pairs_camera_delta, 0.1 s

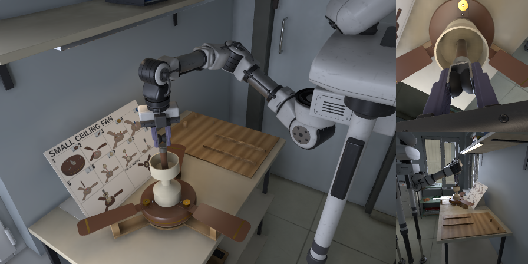R -108 30 907, 3 84 55, 98 -14 17, 26. Base. Camera 1624, -2 -84 -55

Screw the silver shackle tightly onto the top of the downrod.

position x=-1 y=-1 z=-1 rotation rx=+0.6 ry=+22.7 rz=+15.5 grip=+16
